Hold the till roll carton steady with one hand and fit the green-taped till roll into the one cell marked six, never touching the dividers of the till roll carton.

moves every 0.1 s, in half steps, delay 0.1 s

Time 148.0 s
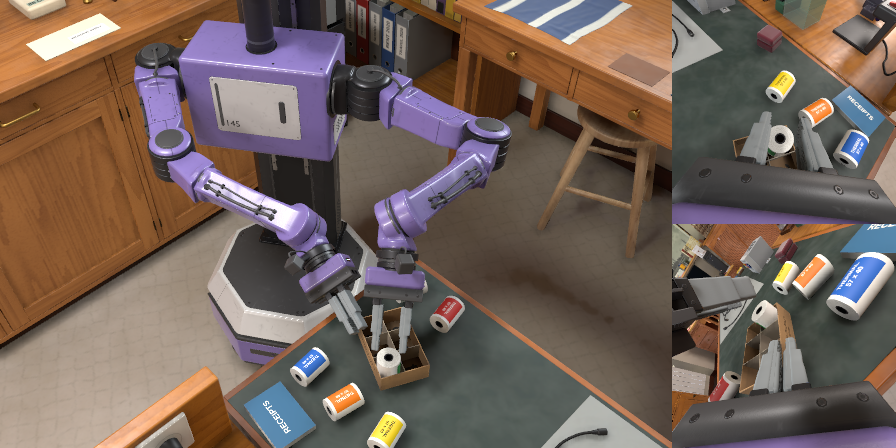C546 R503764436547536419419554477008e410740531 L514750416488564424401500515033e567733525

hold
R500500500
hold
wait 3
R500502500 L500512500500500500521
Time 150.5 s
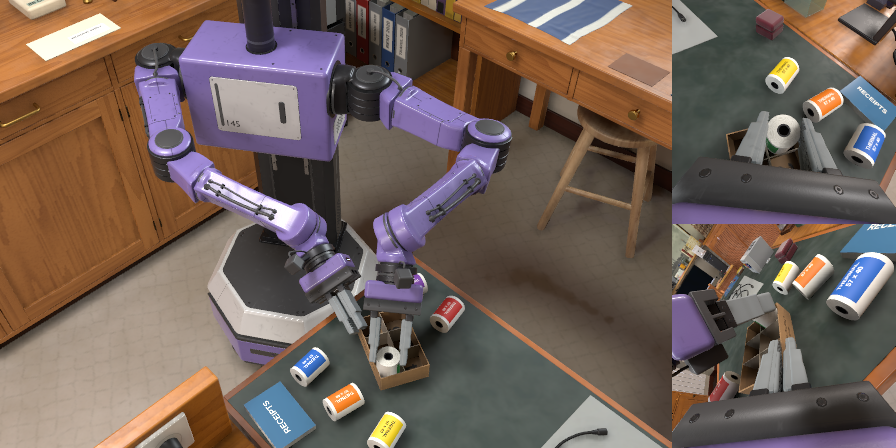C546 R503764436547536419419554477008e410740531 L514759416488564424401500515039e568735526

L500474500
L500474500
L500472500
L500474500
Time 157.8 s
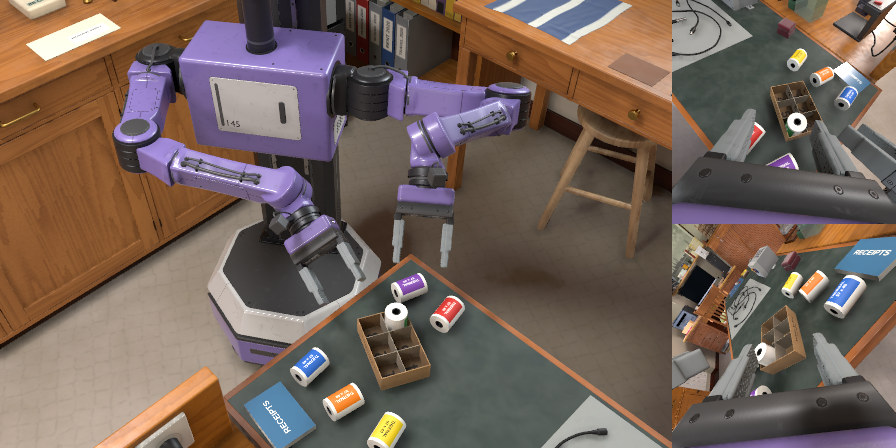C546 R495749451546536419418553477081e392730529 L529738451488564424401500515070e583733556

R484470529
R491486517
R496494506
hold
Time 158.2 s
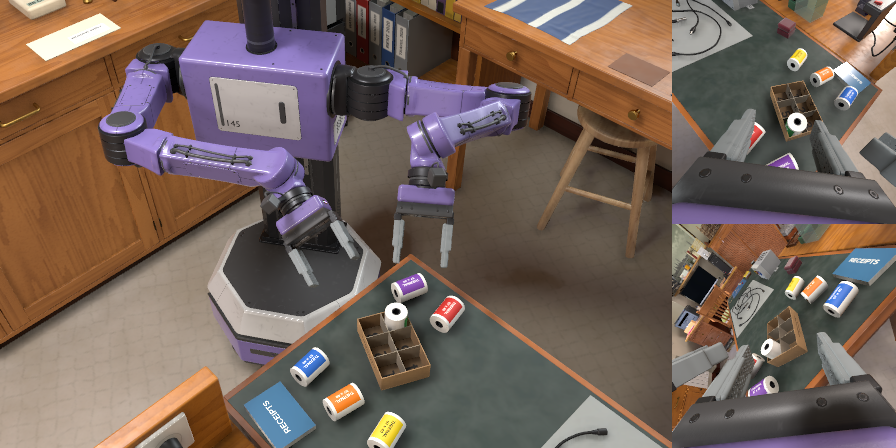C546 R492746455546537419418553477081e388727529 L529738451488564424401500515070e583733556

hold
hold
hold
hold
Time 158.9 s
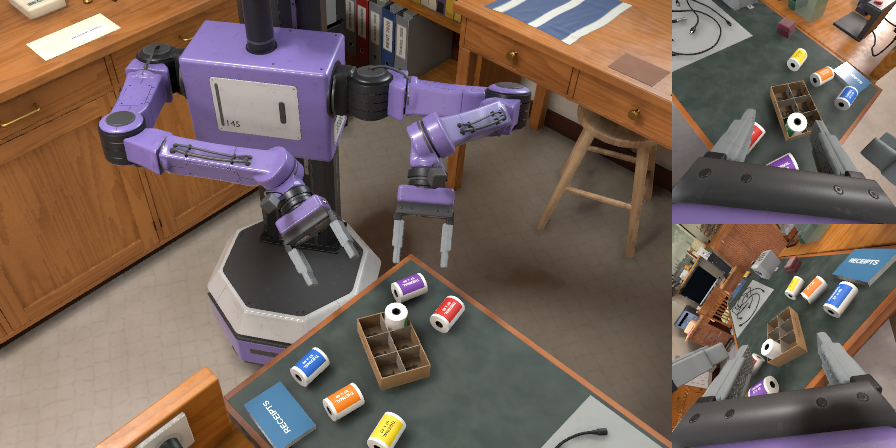C546 R492746455546537419418553477081e388727529 L529738451488564424401500515070e583733556

hold
hold
hold
hold
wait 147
done
